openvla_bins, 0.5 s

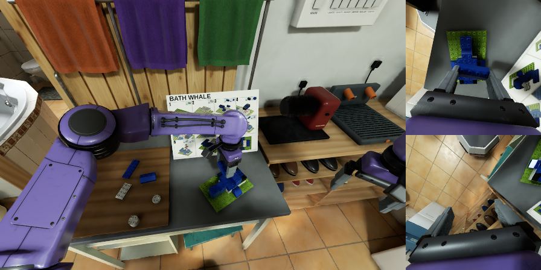R 397 151 414, 0 72 70, -82 -39 41, 94. L 84 119 608, -1 72 69, -37 -64 67, 62. Base. Camera 634, 0 -71 -70

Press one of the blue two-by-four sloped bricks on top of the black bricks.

128 128 128 128 128 128 255 165 136 152 128 110 110 142 128 128 128
